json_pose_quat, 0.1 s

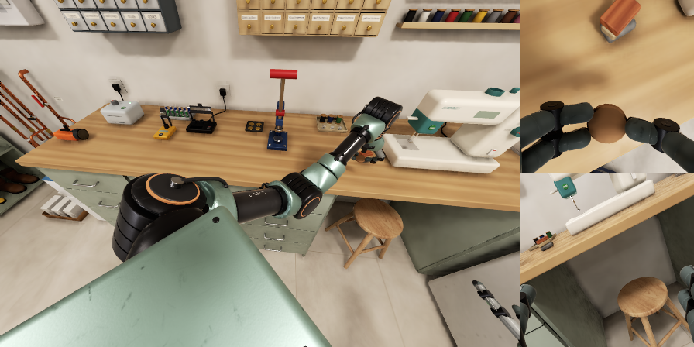R 626 -261 925, 78 61 -15, 52 -77 -38, 126, tips 0 -75 146, 12 74 147, -12 74 147. L 717 218 1013, 36 5 -93, 30 -95 6, 26, tips 0 23 130, 12 -19 131, -12 -21 130. Camera 104 62 1462, 42 54 -73, 79 -62 0
{"right": {"position": [0.626, -0.261, 0.925], "rotation": [0.327, -0.751, -0.102, -0.565], "gripper": 0.126, "thumb": [0.000, -0.075, 0.146], "index": [0.012, 0.074, 0.147], "middle": [-0.012, 0.074, 0.147]}, "left": {"position": [0.717, 0.218, 1.013], "rotation": [0.004, 0.971, 0.154, 0.184], "gripper": 0.026, "thumb": [0.000, 0.023, 0.130], "index": [0.012, -0.019, 0.131], "middle": [-0.012, -0.021, 0.130]}}

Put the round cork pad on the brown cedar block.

{"right": {"rotation": [0.327, -0.750, -0.102, -0.565]}, "left": {"position": [0.743, 0.223, 1.010], "rotation": [-0.002, 0.971, 0.076, 0.228], "gripper": 0.011, "thumb": [0.000, 0.019, 0.129], "index": [0.012, -0.015, 0.130], "middle": [-0.012, -0.019, 0.130]}}
